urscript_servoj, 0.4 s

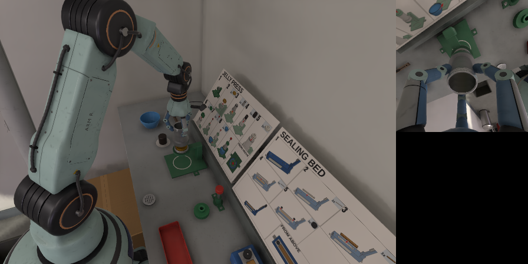R joints -32 23 106 -5 46 -167, 392 250 971, -1 -1 -100, -92 -39 1, 47, tips 0 -31 146, 27 16 146, -28 16 146. Torso joints 285. Base. Camera 104 -390 1571, 38 65 -66, 87 -49 1
servoj([-0.5598, 0.4004, 1.8466, -0.0945, 0.8006, -2.9211])
rq_move(171)
set_thumb([0.000, -0.031, 0.146])
set_index([0.027, 0.016, 0.146])
set_middle([-0.028, 0.016, 0.146])
set_torso([0.285])
set_base([0.000, 0.000, 0.0000])

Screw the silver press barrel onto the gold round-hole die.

servoj([-0.5537, 0.4562, 1.8687, -0.1018, 0.7208, -2.9167])
rq_move(197)
set_thumb([0.000, -0.017, 0.141])
set_index([0.010, 0.005, 0.139])
set_middle([-0.009, 0.005, 0.138])
set_base([0.000, 0.000, 0.0002])
